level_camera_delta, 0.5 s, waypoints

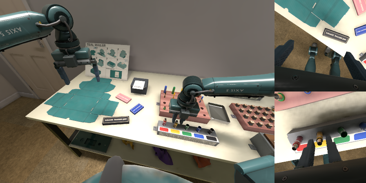R 196 426 292, 1 100 1, 98 0 -21, 25. L -226 233 357, 0 100 0, 98 0 19, 110. Base. Camera 514, 0 64 77, 100 0 0

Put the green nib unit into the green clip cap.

R488482539 L500500500 B500500500
